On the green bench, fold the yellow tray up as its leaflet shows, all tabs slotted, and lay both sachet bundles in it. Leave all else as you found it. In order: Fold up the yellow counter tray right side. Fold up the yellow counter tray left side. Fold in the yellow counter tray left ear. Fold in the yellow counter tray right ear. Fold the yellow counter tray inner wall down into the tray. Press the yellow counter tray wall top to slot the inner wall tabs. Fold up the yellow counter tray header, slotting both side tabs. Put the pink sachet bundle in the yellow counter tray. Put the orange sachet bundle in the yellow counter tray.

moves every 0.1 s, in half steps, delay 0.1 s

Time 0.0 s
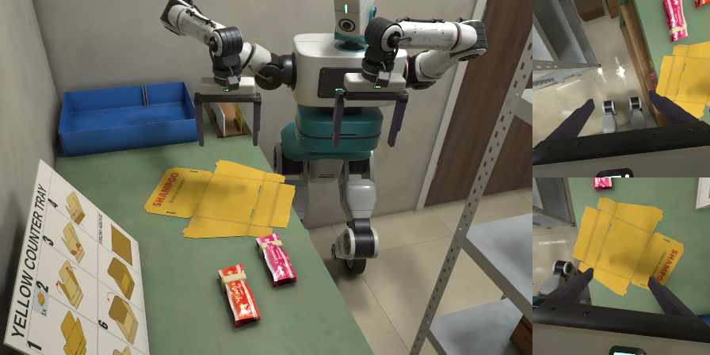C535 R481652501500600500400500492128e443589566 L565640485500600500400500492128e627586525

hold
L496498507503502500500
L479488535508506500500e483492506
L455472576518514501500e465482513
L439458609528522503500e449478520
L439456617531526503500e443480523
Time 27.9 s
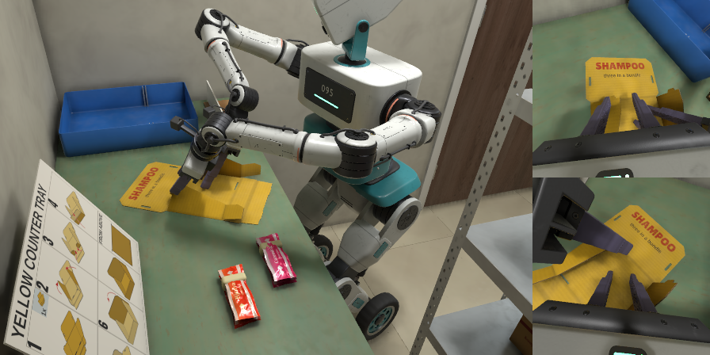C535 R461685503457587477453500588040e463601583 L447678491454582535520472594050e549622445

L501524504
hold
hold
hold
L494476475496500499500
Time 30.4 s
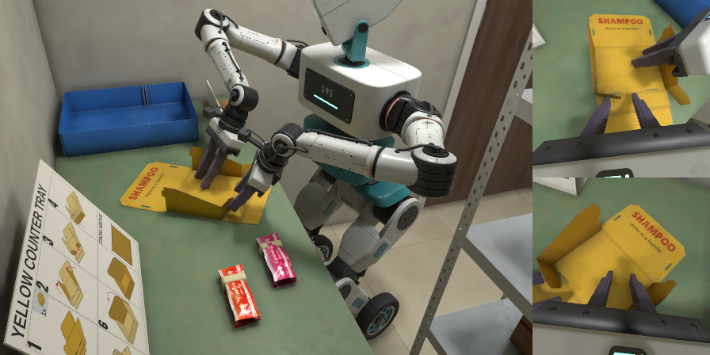C535 R461685503457587477453500588040e463601583 L484680480454585527520480596050e580619428

L462502501
L472502497
L482502496
hold
L501502496
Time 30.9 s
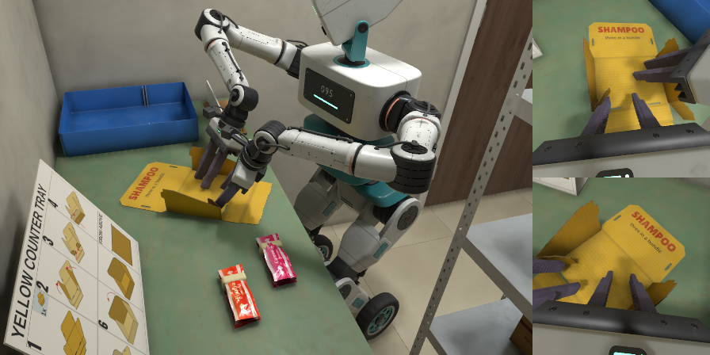C535 R461685503457587477453500588040e463601583 L476681481455585527520480596050e574620430

L525502497
L549502496
L555502479e558496484
L547502465
L528502475
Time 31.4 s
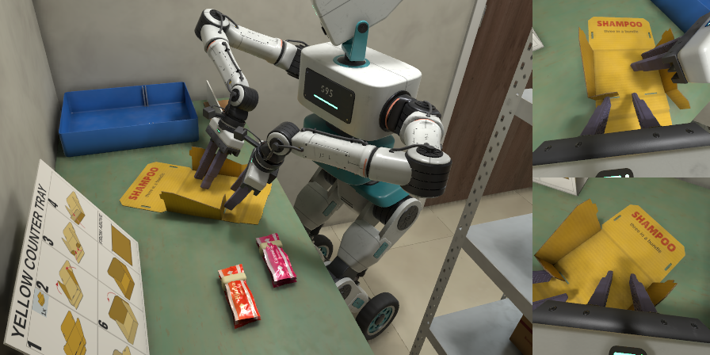C535 R461685503457587477453500588040e463601583 L486680478454585527520481596050e586620427

hold
hold
hold
hold
R514484497506488494460 L499474499500500500490
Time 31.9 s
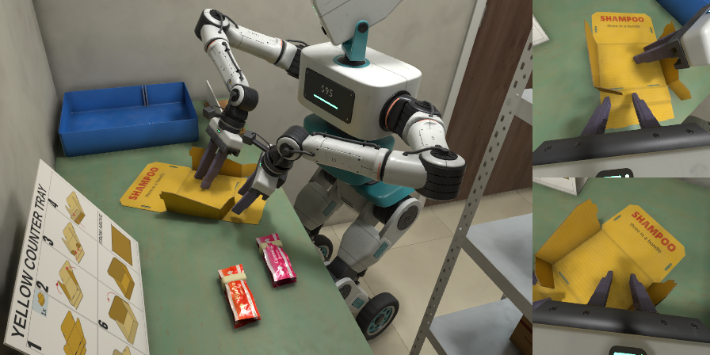C535 R461685503457587477453500588040e463601583 L489680476454585527520480596050e588620426

R530448496507478493500e508472517 L496446499500502500500
R537420497506476494500e513460524 L486438506496514501500
R545422508506476494500e513466527 L472448511492526503500
R551450531504478493500e506478540 L453472516492532503500
R559476554504478493500e500488548 L441494520492534503500
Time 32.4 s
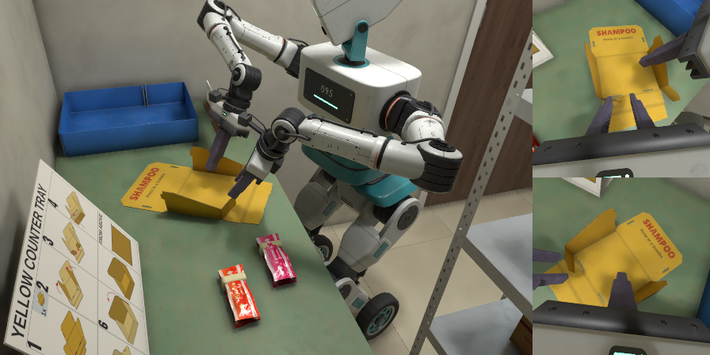C535 R470670504466591474437498577000e465594591 L484668477457585530533484593040e580615429

R562492565507476493500e499494552 L436506521490534504500
R564502566507476493500 L438512520490534504500
R562520562507476493500 L441522517490534504500
R558540552507476493500 L445530516492534506500
R545564528507476493500 L451540513490534507500
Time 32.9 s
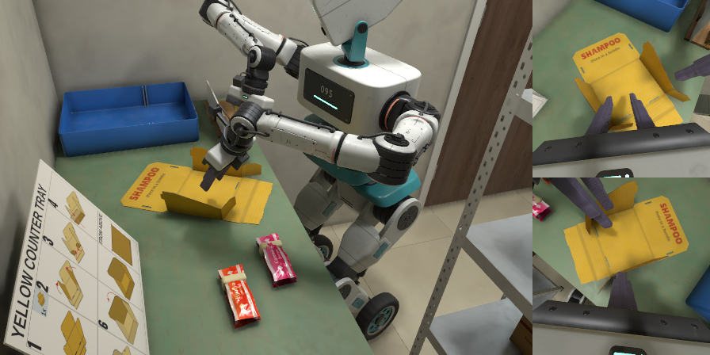C535 R487671521478594473421499561000e464595602 L467671483466587536563493577040e560620437

R533576507506478494500e486528477 L453546510489532506500
R518552499504488496500 L453548510493522504500
R506518500501496499500 L458548509496514501500
L473540504497506503500e475512520
L490530501e494510503
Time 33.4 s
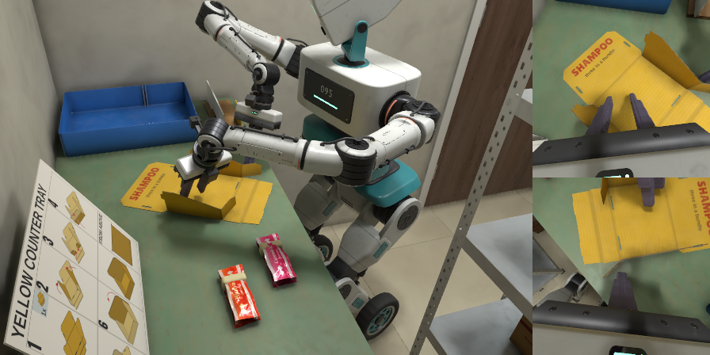C535 R493683523484595474413499550000e462599599 L455683486472588538579499561040e548626446

L501522499e501510496
L501520499
L501522499
hold
hold
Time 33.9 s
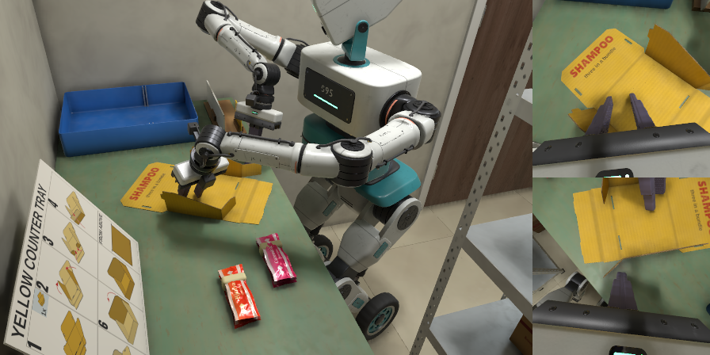C535 R494683523484595474413499550000e461599599 L455685486470588538579501561040e548627445

R520500477
R537498455500500497500
R524500439
R501500436
R479500442
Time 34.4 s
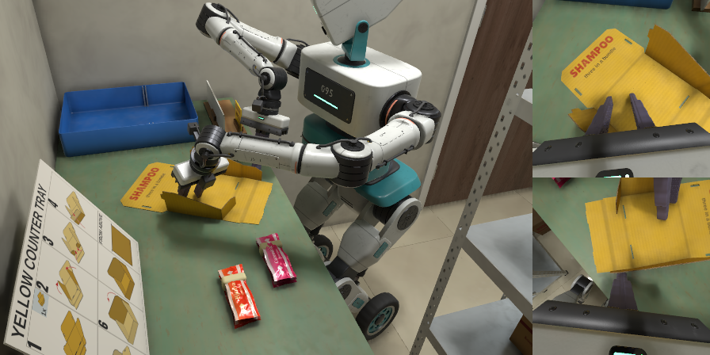C535 R498683511485595474414500550000e463598585 L455685486470588538579500561040e548627445

R462500453
R448502470e494508508
R442502487
R451500499499500501500
R466500503
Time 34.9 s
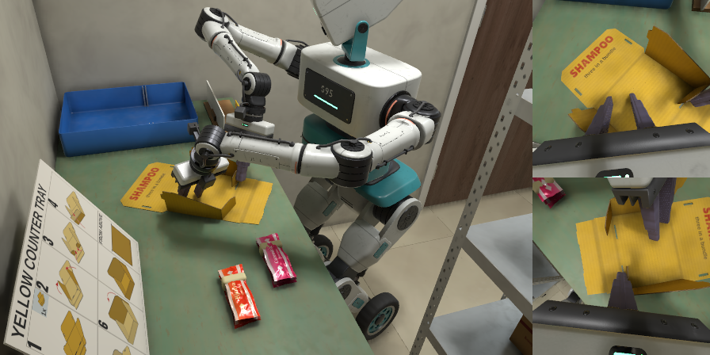C535 R486683505485595474413500550000e462601587 L455685486470588538579500561040e548627445

R479500504
R486502503
R493502501
R501502499
R521502496
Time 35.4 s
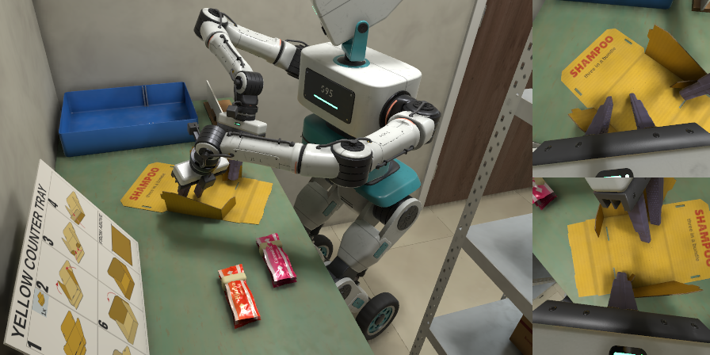C535 R483683505485595474414500550000e461602589 L455685486470587538579500561040e548627445

R542502494
R558500504
R565500511500498500500
R559502486499488499500e516488465
R549504453500478497500
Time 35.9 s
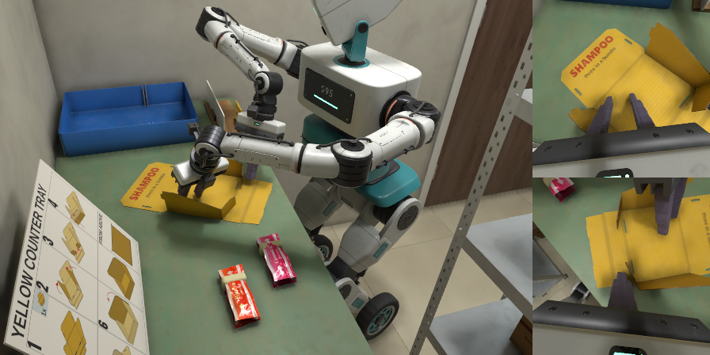C535 R498683504486595473412500547000e465599581 L455685486470588538579501561040e548627445

R545504438500472497500
R545502435500470497500
R544502436500472497500
R542502441499474496500
R525502463497484497500
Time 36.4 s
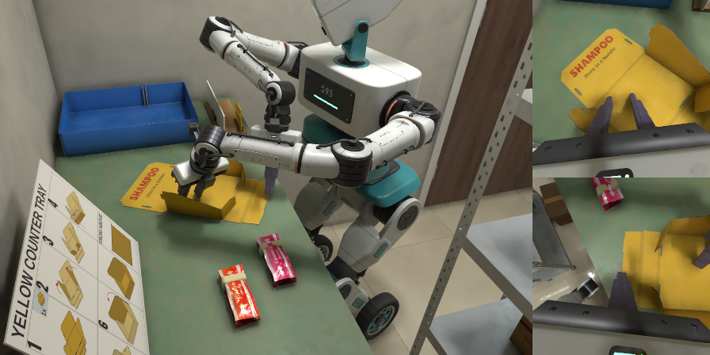C535 R511683487495596471403502522000e469603565 L455685486470587538579500561040e548627445

hold
R499500499
hold
hold
R496512499e503496497
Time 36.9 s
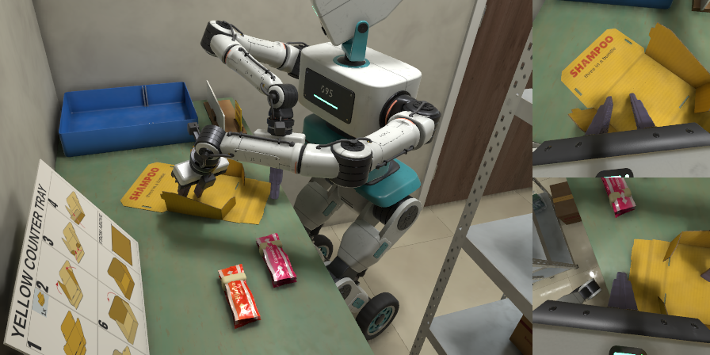C535 R512683486496595470402502520000e469604564 L455685486470587538579500561040e548627445

R490524499501502501500e501500496
R489520500
R487508501
R483502503
R483502503
